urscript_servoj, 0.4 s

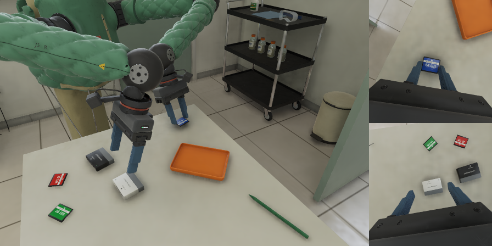R joints -43 123 35 95 98 -92 -38, 743 -602 104, -17 -33 -93, -89 45 0, 84. L joints 101 2 -100 92 -101 72 73, 734 -303 27, 35 -13 -93, -36 -93 0, 42. Torso joints 513. Camera 1071 -914 498, -38 72 -58, 90 44 -3
servoj([-0.7570, 2.1407, 0.6089, 1.6579, 1.7136, -1.6134, -0.6684]) # right
rq_move(60) # right
servoj([1.7591, 0.0285, -1.7460, 1.6090, -1.7658, 1.2629, 1.2681]) # left
rq_move(158) # left
set_torso([0.513])

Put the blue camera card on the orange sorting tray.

servoj([-0.7071, 2.0845, 0.5787, 1.6601, 1.6805, -1.6355, -0.7168]) # right
servoj([1.7703, -0.0553, -1.7050, 1.4236, -1.7094, 1.2874, 1.1529]) # left
rq_move(181) # left
